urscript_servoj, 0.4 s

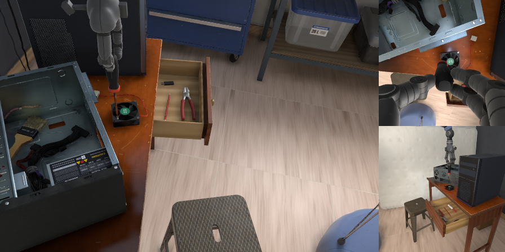R joints 121 58 -135 64 -82 21 -147, 778 -791 939, -3 -2 -100, -52 -85 3, 23, tips 0 -21 174, 15 24 177, -15 24 177. Torso joints 600. Camera 1034 -144 1470, -42 -51 -75, -82 56 8
servoj([2.1117, 1.0057, -2.3627, 1.1193, -1.4287, 0.3610, -2.5673])
rq_move(217)
set_thumb([0.000, -0.021, 0.174])
set_index([0.015, 0.024, 0.177])
set_middle([-0.015, 0.024, 0.177])
set_torso([0.600])

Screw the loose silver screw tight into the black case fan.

servoj([2.0926, 0.9903, -2.3636, 1.0841, -1.4214, 0.3742, -2.5838])
rq_move(242)
set_thumb([0.000, 0.007, 0.160])
set_index([0.015, -0.002, 0.166])
set_middle([-0.015, -0.001, 0.167])
